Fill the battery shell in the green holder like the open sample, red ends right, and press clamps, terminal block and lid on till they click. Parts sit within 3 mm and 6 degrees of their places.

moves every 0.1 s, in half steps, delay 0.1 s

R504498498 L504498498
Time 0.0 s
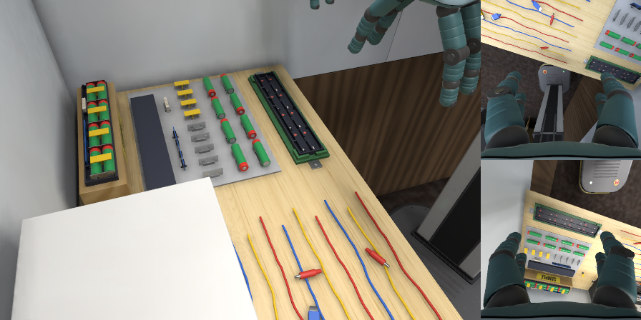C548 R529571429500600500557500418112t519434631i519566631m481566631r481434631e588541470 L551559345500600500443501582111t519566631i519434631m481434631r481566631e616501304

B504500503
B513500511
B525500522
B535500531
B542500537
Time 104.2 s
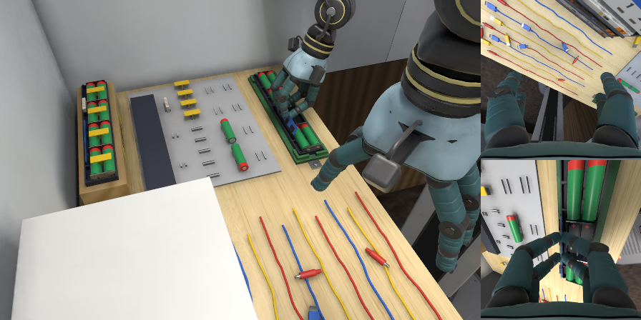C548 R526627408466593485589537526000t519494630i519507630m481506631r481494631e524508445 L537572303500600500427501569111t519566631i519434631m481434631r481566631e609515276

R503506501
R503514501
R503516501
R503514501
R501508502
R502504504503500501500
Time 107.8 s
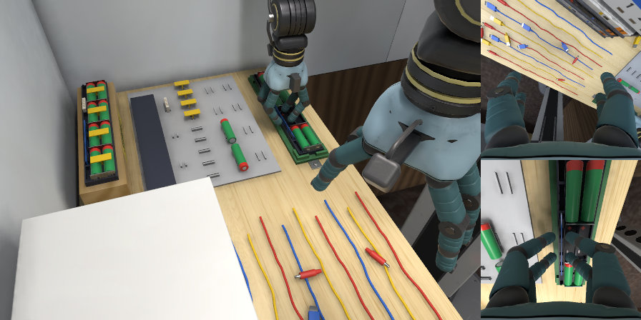C548 R525629408500600500596500530021t519481631i519518631m481518631r481482631e522506443 L537572303500600500427501569111t519566631i519434631m481434631r481566631e609515276

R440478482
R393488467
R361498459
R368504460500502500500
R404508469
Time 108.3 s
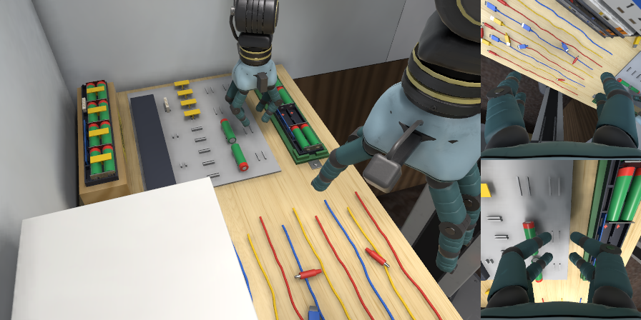C548 R502627402500600500596500529026t519479631i519522631m481521631r481479631e524512444 L537572303500600500427501569111t519566631i519434631m481434631r481566631e609515276

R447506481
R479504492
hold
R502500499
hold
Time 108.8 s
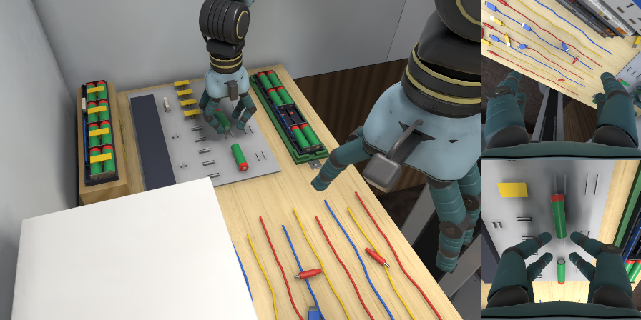C548 R495628399500600500596500529026t519479631i519522631m481521631r481479631e526519444 L537572303500600500427501569111t519566631i519434631m481434631r481566631e609515276

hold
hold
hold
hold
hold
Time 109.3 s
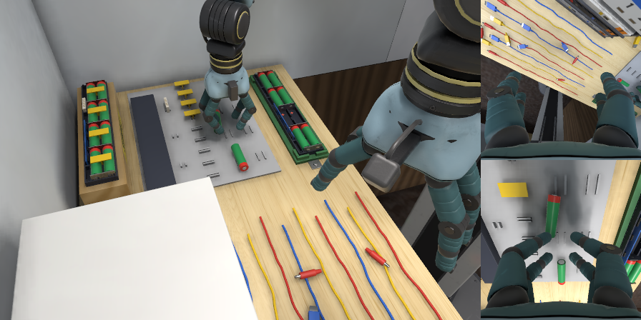C548 R495628399500600500596500529026t519479631i519522631m481521631r481479631e526519444 L537572303500600500427501569111t519566631i519434631m481434631r481566631e609515276

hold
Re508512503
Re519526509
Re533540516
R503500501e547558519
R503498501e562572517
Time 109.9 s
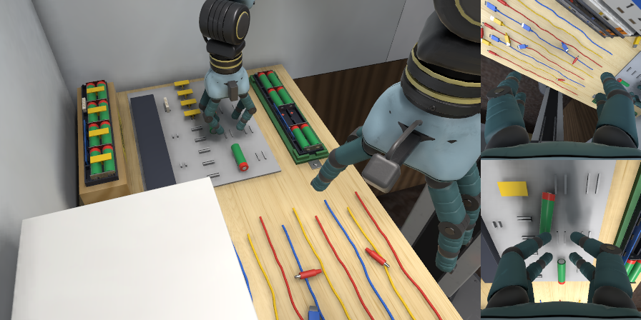C548 R495628399500600500596500529026t519479631i519522631m481521631r481479631e531525447 L537572303500600500427501569111t519566631i519434631m481434631r481566631e609515276

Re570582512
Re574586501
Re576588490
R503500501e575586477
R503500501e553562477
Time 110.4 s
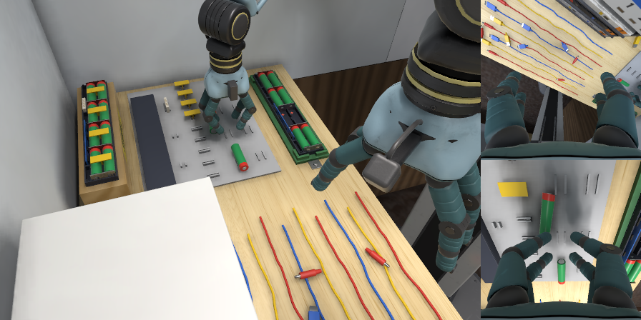C548 R495628399500600500596500529026t519479631i519522631m481521631r481479631e547543447 L537572303500600500427501569111t519566631i519434631m481434631r481566631e609515276

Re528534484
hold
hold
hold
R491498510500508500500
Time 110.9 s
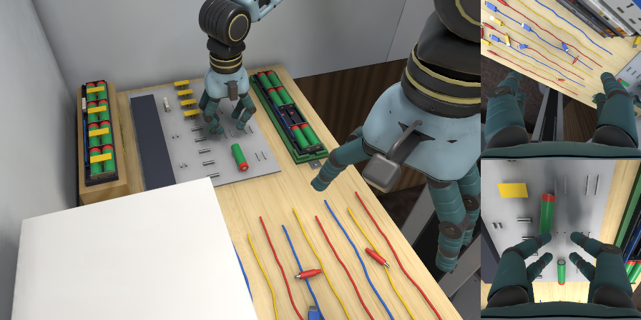C548 R495628399500600500596500529026t519479631i519522631m481521631r481479631e551547445 L537572303500600500427501569111t519566631i519434631m481434631r481566631e609515276

R479498522500516500500i500499500m500499500r500501500
R466496532500522500500t500503499i500494498m500494498r500506498
R460496534500526500500t500499500i500500501m500499500r500501500
R469498528500524500500t500502500i500496499m500495499r500505499
R480498519500518500500t500499501i500502501m500502501r500498501
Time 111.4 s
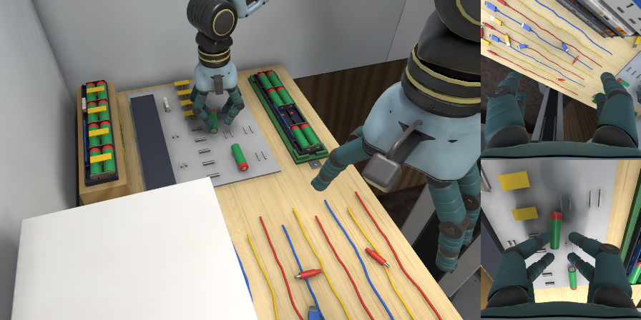C548 R489628405501600500599499515023t519480630i519519631m481518630r481481630e549547444 L537572303500600500427501569111t519566631i519434631m481434631r481566631e609515276

R491498510501510502500
hold
R501500502
Rm500501500
hold
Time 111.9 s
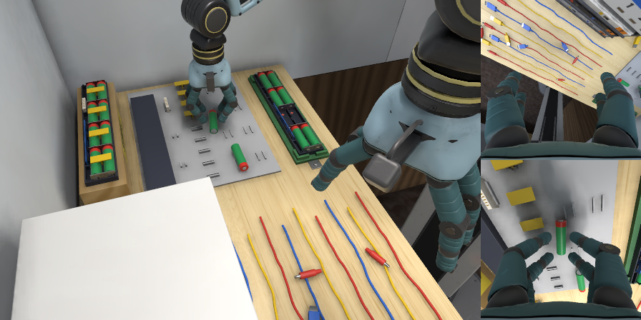C548 R486628407500600500600500509025t519479631i519520631m481520631r481480631e549547444 L537572303500600500427501569111t519566631i519434631m481434631r481566631e609515276

hold
R504498498
hold
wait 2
R503508501
R504518500500502500500
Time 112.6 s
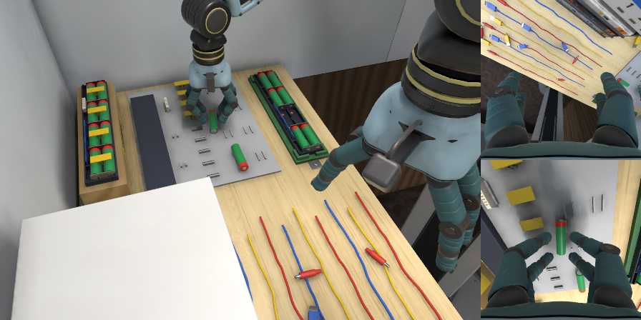C548 R487629407500600500600500509025t519479631i519520631m481520631r481480631e549547444 L537572303500600500427501569111t519566631i519434631m481434631r481566631e609515276

R504524500
R504522500
R502514499
R503508501t500505500i500495500m500495500r500505500
R503504501
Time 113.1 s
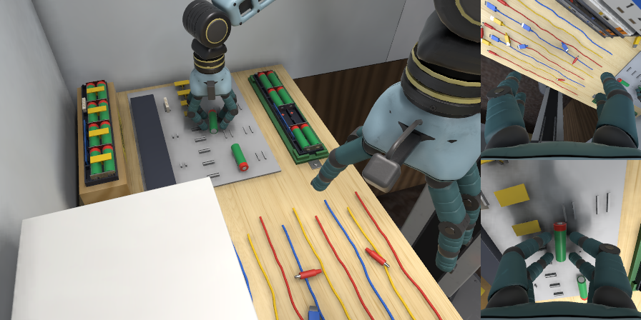C548 R487633407500600500600500508024t519480631i519520631m481520631r481480631e548549442 L537572303500600500427501569111t519566631i519434631m481434631r481566631e609515276

Rt500505500i500495500m500495500r500505500
Rt500505500i500495500m500495500r500505500
Rt500501499i500499499m500498499r500502499
Rt500504498i500494497m500493497r500507497
R503498501t500507497i500489495m500488495r500511495
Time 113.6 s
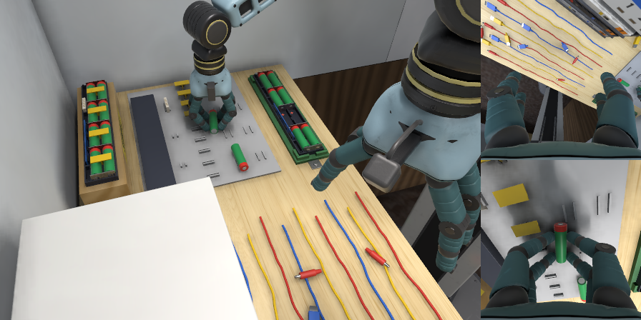C548 R487634407500600500600500508015t519484631i519516631m481516631r481484631e548549442 L537572303500600500427501569111t519566631i519434631m481434631r481566631e609515276

Rt500508497i500487495m500487495r500513495
hold
R503492501
R503484501
R502474499
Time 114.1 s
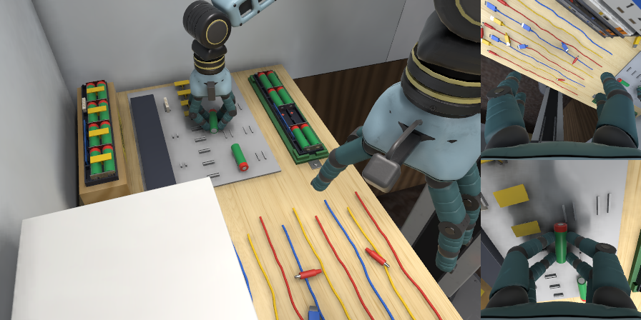C548 R487633407500600500600500508013t519485630i519514630m481515631r481486631e549549442 L537572303500600500427501569111t519566631i519434631m481434631r481566631e609515276

R506466500
R530466500498496505500e531490528
R562470504495492513500
R607478507492486523500
R639484511491484530500
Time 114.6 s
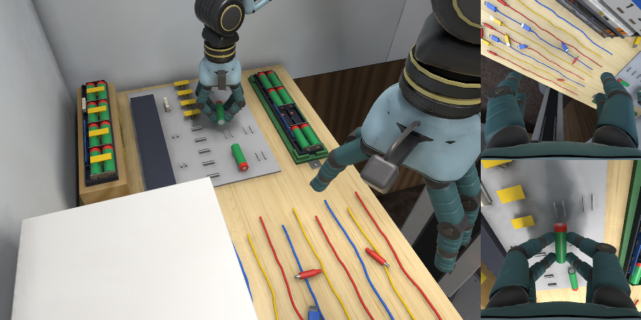C548 R495627407493600498599507512013t519485630i519514630m481515631r481486631e558545450 L537573303501600500427501569111t519566631i519434631m481434631r481566631e609515276

R656492510493484534500e663456552
R656498510493484534500e667452531
R635502506494484531500e649454513
R608506504495484524500e619460499
R572506502498488516500e586474492
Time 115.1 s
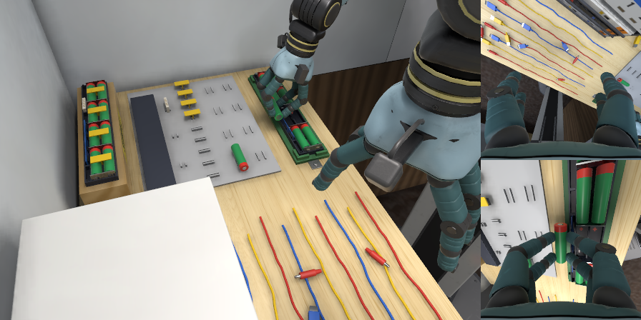C548 R525626409471595491592531524013t519485630i519514630m481515631r481486631e592536457 L537572303500600500427501569111t519566631i519434631m481434631r481566631e609515276

R544506501499492509500e555488487
Re528498490
R509504501
R505502502
hold
